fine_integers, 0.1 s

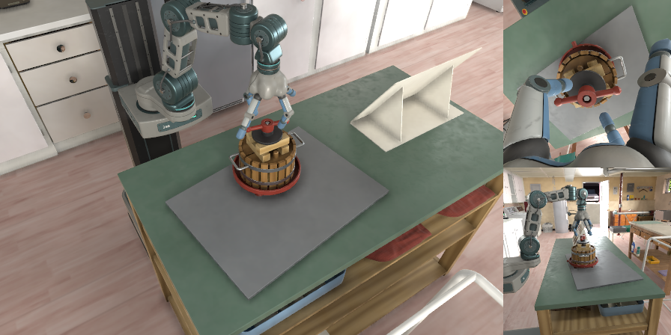R 563 179 1113, 1 0 -100, 94 34 1, 75, tips 0 -47 158, 124 0 138, 0 47 157, -124 0 138. Base. Camera 1322 -326 1832, -60 36 -71, 52 86 -1
56260,17913,111313,18001,25720,90,7521,0,-4733,15767,12425,0,13792,0,4688,15746,-12395,0,13821,0,0,0

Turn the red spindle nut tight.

56248,17892,111297,11502,29220,-41,7538,0,-4688,15773,12392,0,13756,0,4688,15786,-12392,0,13760,2,1,0
